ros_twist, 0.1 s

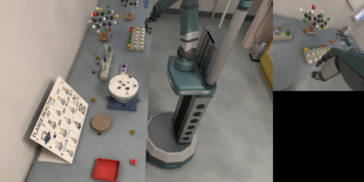R 237 -412 251, -8 18 -98, 37 -91 -19, 10, tips 15 29 125, 16 64 126, 7 44 74. Base. Camera 487 1014 1173, -9 -66 -74, -100 7 5

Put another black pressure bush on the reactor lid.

twist: {linear: {x: 0.201, y: 0.092, z: 0.029}, angular: {x: 0.18, y: 0.06, z: 0.52}}
gripper: {position: 0.008}
thumb: {thumb_x: 0.000, thumb_y: 0.000, thumb_z: 0.000}
index: {index_x: 0.000, index_y: 0.019, index_z: 0.005}
middle: {middle_x: -0.010, middle_y: 0.000, middle_z: 0.005}
cmd_vel: {linear: {x: 0.000, y: 0.000}, angular: {z: 0.00}}
